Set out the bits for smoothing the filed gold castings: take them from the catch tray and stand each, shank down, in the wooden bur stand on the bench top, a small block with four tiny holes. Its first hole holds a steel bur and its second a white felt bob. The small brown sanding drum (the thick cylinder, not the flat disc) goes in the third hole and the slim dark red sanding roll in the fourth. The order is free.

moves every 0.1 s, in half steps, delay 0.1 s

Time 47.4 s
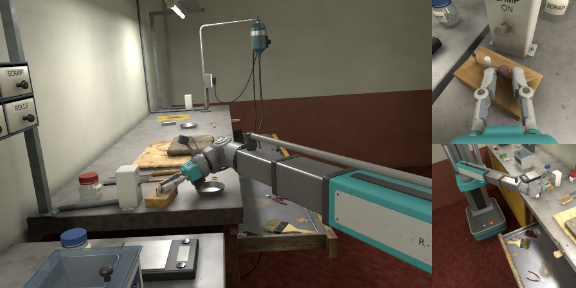C513 R458578482413533463460498592017e512562478

R536492514498500504500
R568492526498506504500
R591496535500514500500
R604498537500518500500
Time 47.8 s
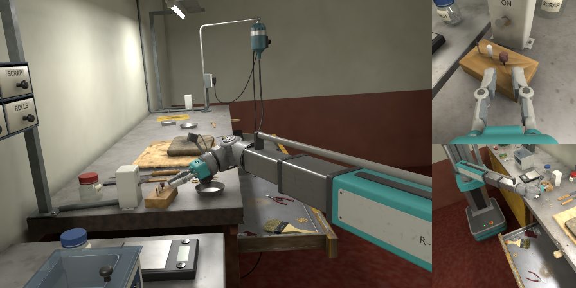C513 R469577486411530465463499593017e525562481

R603500540500518500500
R603502543500518500500
R602502546500518500500
R600500547500516500500
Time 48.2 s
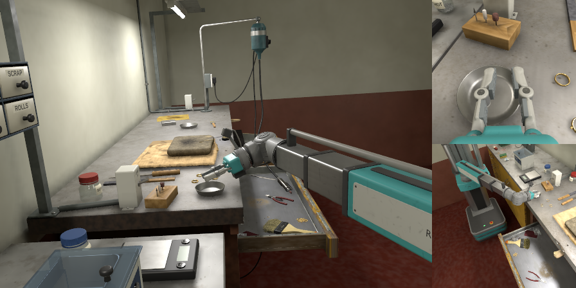C513 R492577495408531478476499597017e547562483

R597504549502516499500
R590524545502514487500
R583548540502510471489
R572564533504506459500
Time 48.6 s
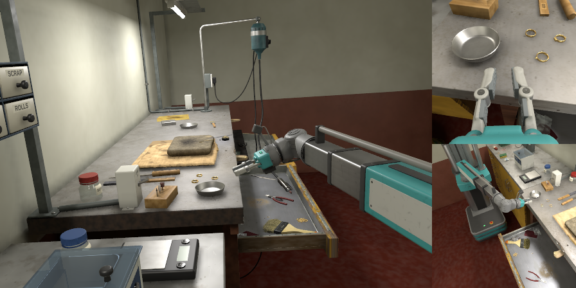C513 R513580506408537488487499599017e564562488

R563570526505504451500
R558570522505502449500
R556564521505500449500
R555558519504498450500
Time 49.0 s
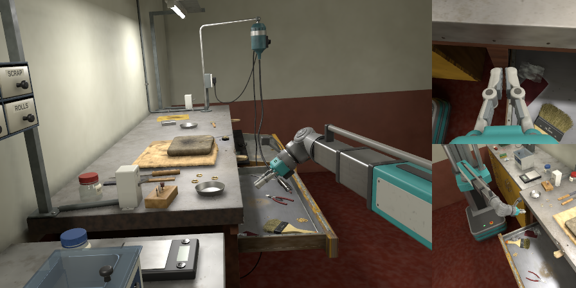C513 R527595511426567492489499599003e566562491

R554554518504498450500
R551548517505500449500
R548540519505498449500
R544532521505498449500
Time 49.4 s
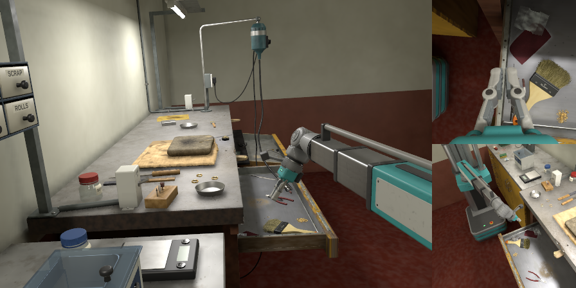C513 R539606515457590495488500599003e563562494

R539524524505498449500
R530516524506496450500
R520508528506494450500
R501500534509492451500
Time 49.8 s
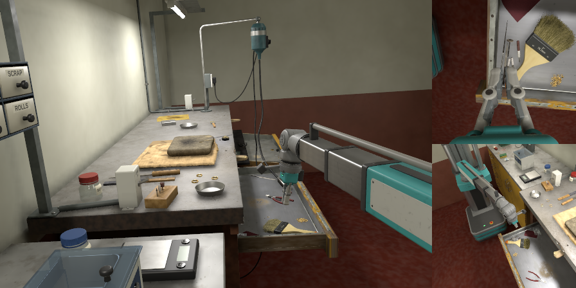C513 R547611521494600498486501599003e553562498

R482494538511492455500
R483494523507494471500
R495496507
hold
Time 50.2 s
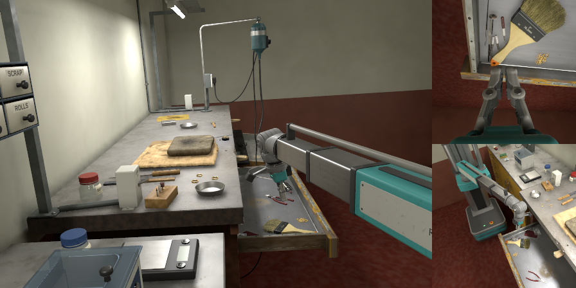C513 R545610527520598504481500598003e542562501

hold
hold
R499506498e499508498
R500522500e499522498
R500538500e500536500
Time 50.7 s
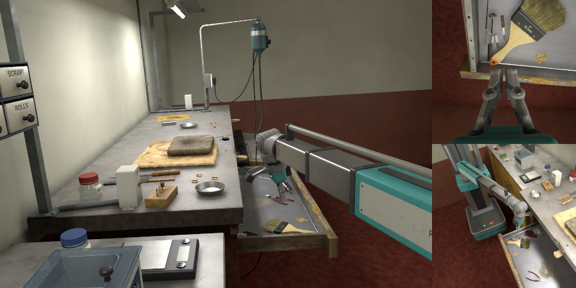C513 R545612527520598504481500598003e542564501

R500550500e500544500
R500556500e503544501
R500556500e503544501
R500554500e500544500
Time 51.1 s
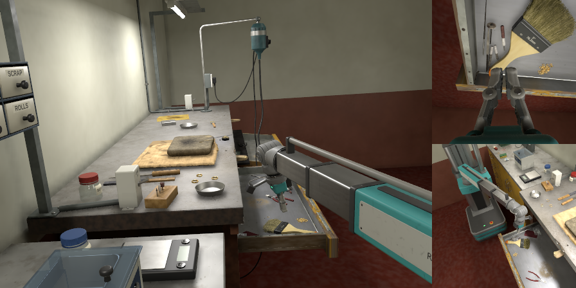C513 R545622527519598504481500598003e542574501

R500554500e500542500
R500554500e500542500
R500554500e500542500
R500548500e497542499
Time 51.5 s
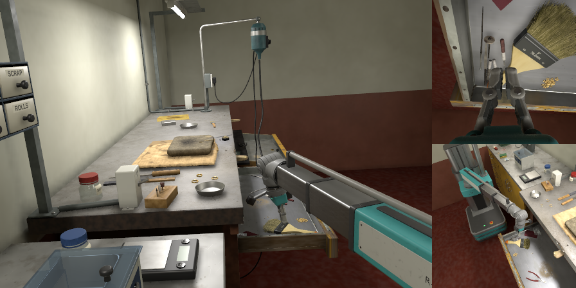C513 R545632527519598504481500598003e542584501

R500534500e497536499
hold
hold
hold
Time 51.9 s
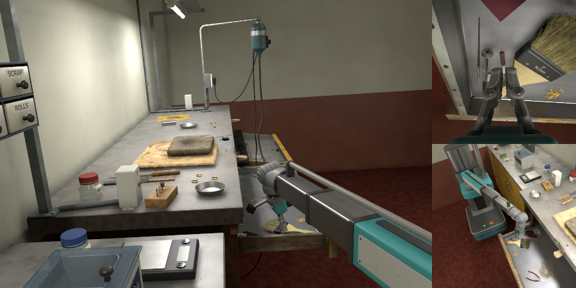C513 R545636527520598504481500598003e542589501

R502500499500498500500
R502500499500496500500
hold
hold
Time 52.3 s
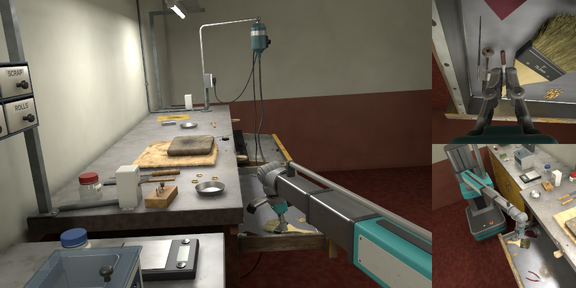C513 R545636527520598504480500598003e542589501

hold
R500508500e500508500
R500520500e500520500
R500526500e500526500
R500518500e500518500
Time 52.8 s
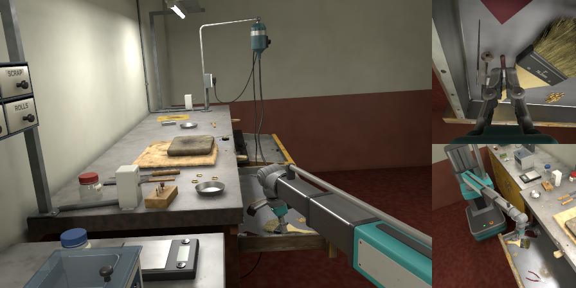C513 R545640527520598504480500598003e542592501

hold
hold
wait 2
R500498500500500500507
hold
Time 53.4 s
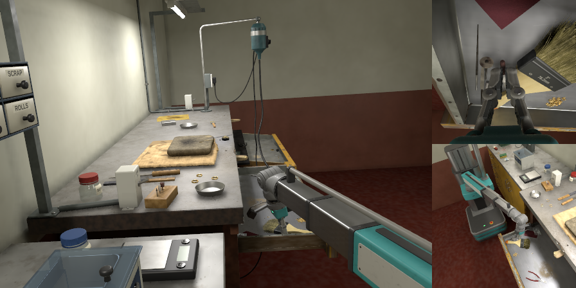C513 R545641527520598504480500598003e542593501

R502500499
hold
hold
hold
R500502500
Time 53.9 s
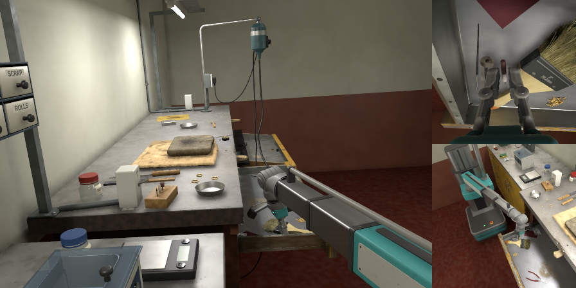C513 R545641527520598504480500598010e542593501

R500508500e498508501
R498512501e498514501
R498510501e498510501
R500502500
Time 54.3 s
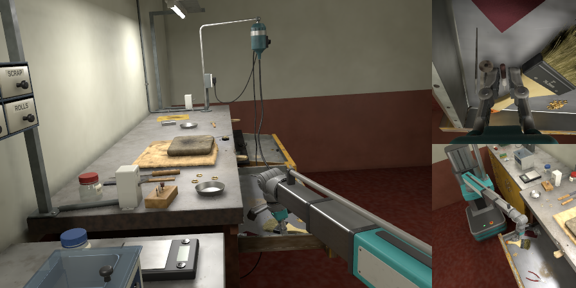C513 R545643527520598504480500598010e542595501

hold
hold
hold
R500500500500498500495
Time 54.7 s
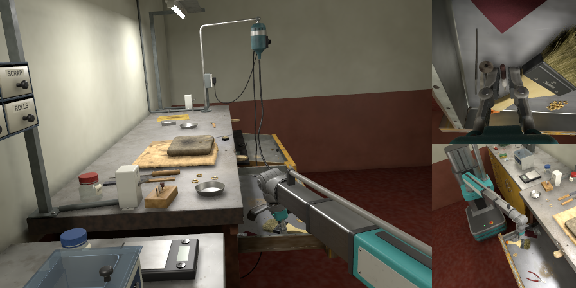C513 R545643527520598504480500598009e542595501

R500500500500498500495
R500500500500500500491
hold
hold
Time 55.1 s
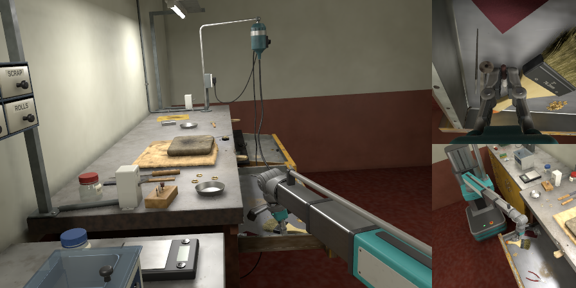C513 R545643527520598504479500598005e542595501

hold
hold
hold
hold
R500496500
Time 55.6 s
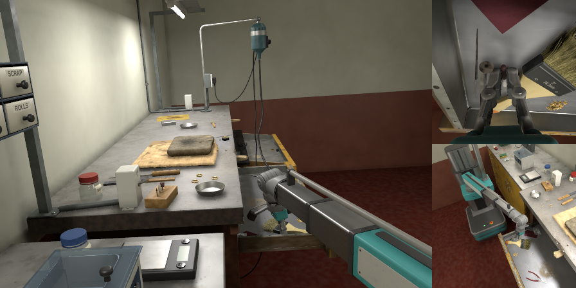C513 R545643527520598504479500598005e542595501

R500484500e500486500
R502470499e500470500
R502456499e500462500
R500446500e497456499
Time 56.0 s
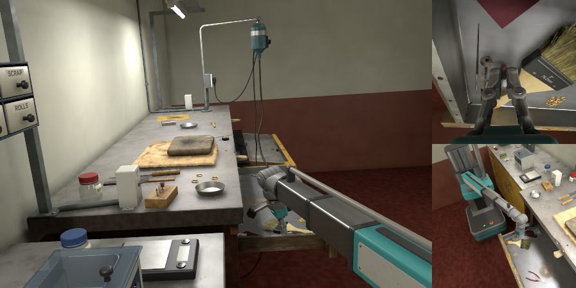C513 R545638527520598504479500598005e542589501

R500442500e496456500
R500444500e497456499
R500444500e498456501
R500444500e498456501
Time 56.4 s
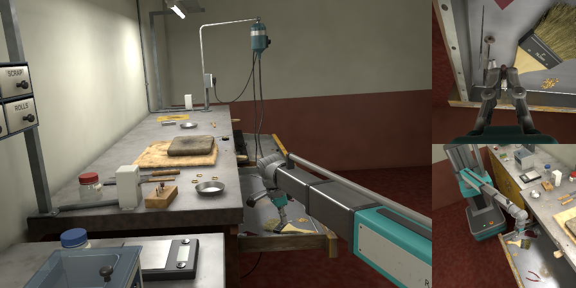C513 R545628527521598505479500598005e542579501

R500444500e498458501
R500444500e500456500
R500444500e498458501
R500444500e500456500
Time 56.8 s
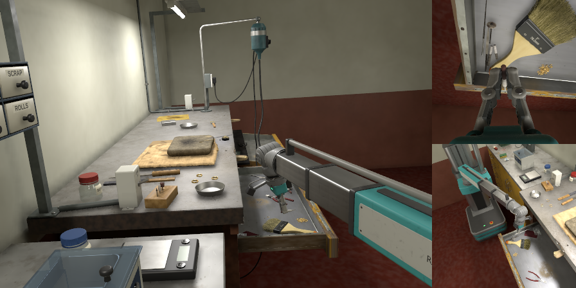C513 R545618527521598505479500598005e542569501

R500450500e500456500
R500462500e503462501
R500480500
R500496500
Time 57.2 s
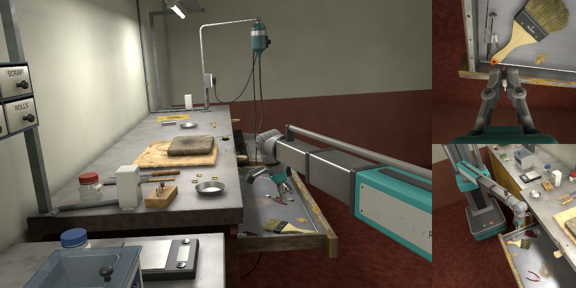C513 R545609527520598504479500598005e542561501

hold
hold
hold
R513506486497512520500
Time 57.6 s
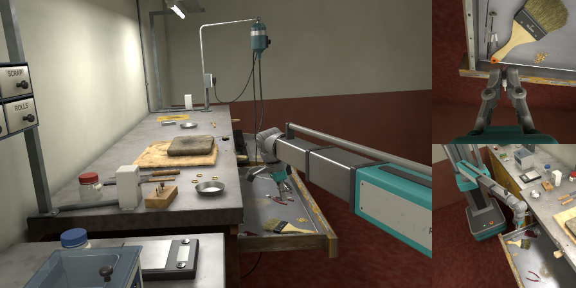C513 R545609527520598504479500598005e542562501

R520508475494524542500
R510502473492528551500
R488494479492526551500
R474486483492524551500
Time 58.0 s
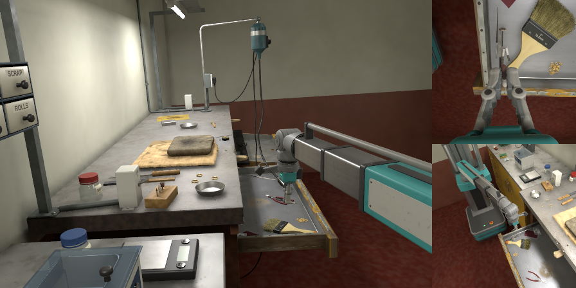C513 R546610522486599498498501600005e558562498

R467478487492522551500
R460470490491520549500
R456462491489520550500
R454454492487520551500
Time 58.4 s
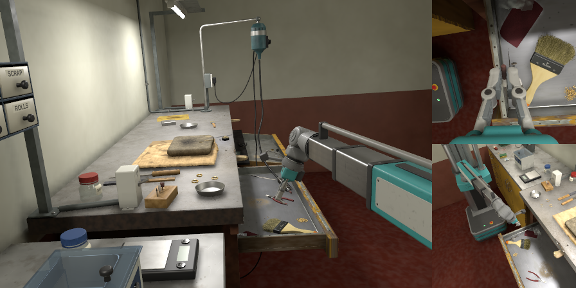C513 R538604519450586497512511599005e566562496

R454448492487518551500
R452440493487516551500
R452434493485514550500
R452430493483512551500
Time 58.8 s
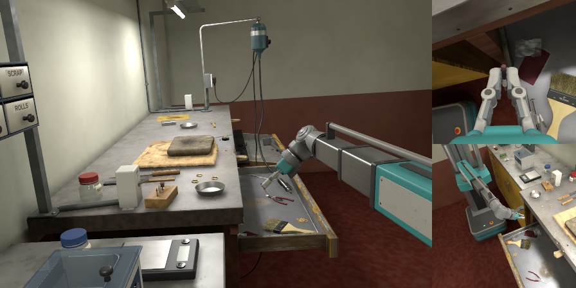C513 R527591517421561497518527595005e569562494

R452424493483512551500
R451420491480510550500
R446420487479506549500
R433432478484498541500
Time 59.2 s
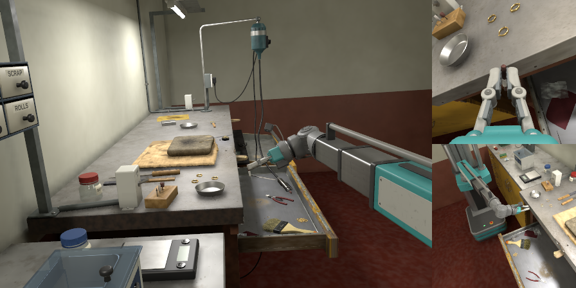C513 R517575515404527497511546588005e567562492

R419448470487492530500
R404472465493488516500
R395490461498484505500
R392498460500484500500
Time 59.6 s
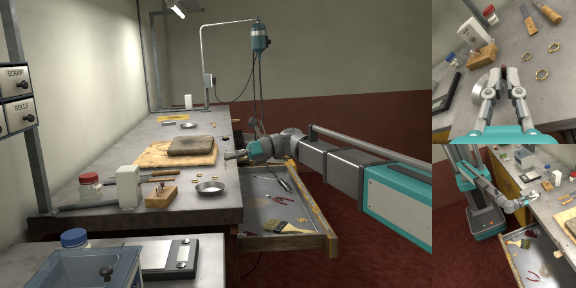C513 R496568508402513488496552585005e550562490

R393500462500484500500
R391500463500482500500
R392500464500482500500
R392500467500484500500
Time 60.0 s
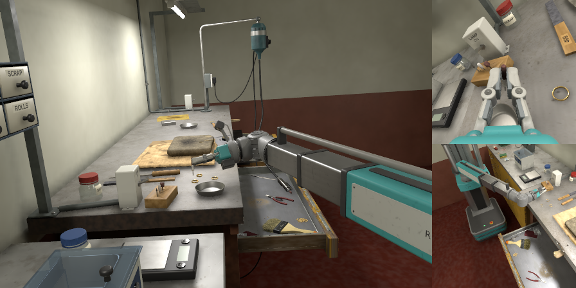C513 R473568500404513475485552584005e528562489

R400500469500486500500
R438500480500490500500
R480500493
hold
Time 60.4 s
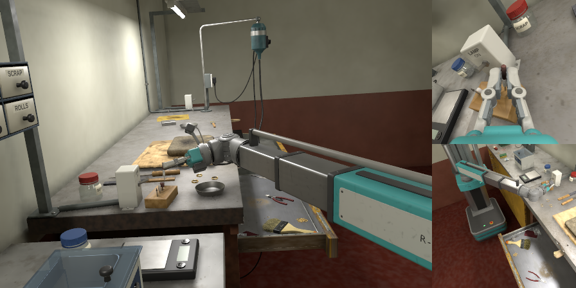C513 R458568495406513468479552583005e515562489

hold
R500506496502500496500
R499512489503500494500
R498514488502500492500
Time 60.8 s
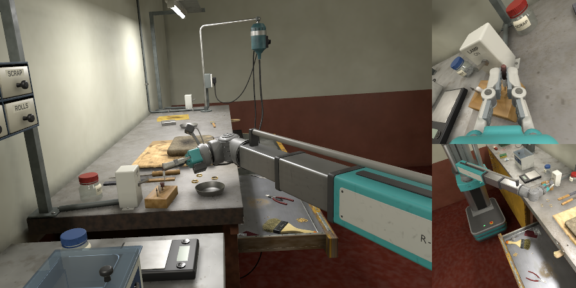C513 R458569494406516468480552583005e515562488

R498512488502500492500
R498508492
hold
hold
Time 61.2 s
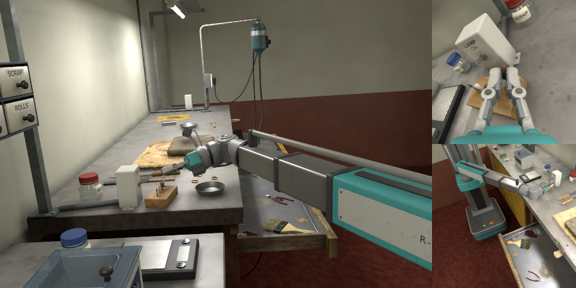C513 R458571493407519468482552584005e514562486

R503502498501500497500
R504506495
R502506496501500497500
R498504497501500497500
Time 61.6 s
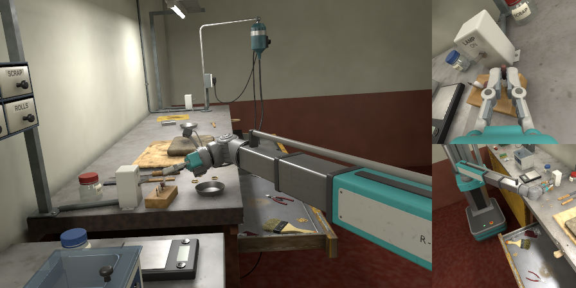C513 R458572492407521469483552584005e514562485

hold
hold
hold
R500500500
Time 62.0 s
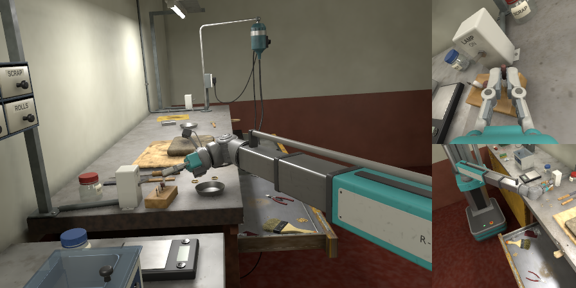C513 R458572492408522469484552584005e514562485

R501500502502498499500
R500500500508498502500
R501498497515496505500
R502498495521494509500
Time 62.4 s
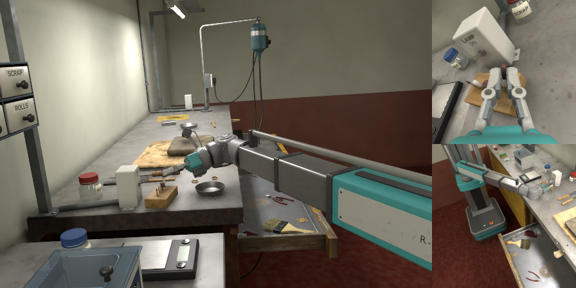C513 R458572492408522468481547586005e514562485

R502498492527494510500
R504498491529494511500
R504498491529494511500
R503500489531494510500
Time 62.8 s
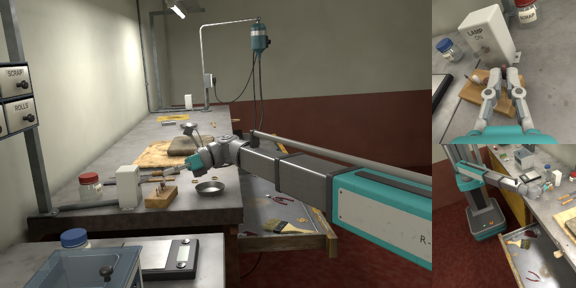C513 R459572490407520468474526593005e515562483

R503500489531492510500
R503502489531492510500
R501502490528494509500
R502500495517496506500
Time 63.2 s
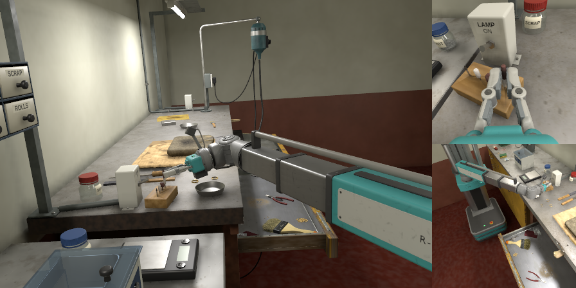C513 R460572488407520468468502595005e516562481

hold
R500500500
hold
hold
R500506500e502506499
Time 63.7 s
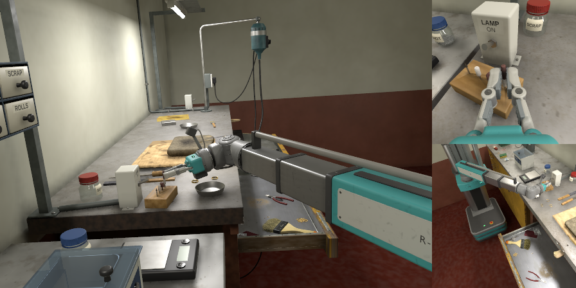C513 R460572487407520468467500594005e516562481

R500514500e502514499
R500516500e502516499
Re502506499
hold
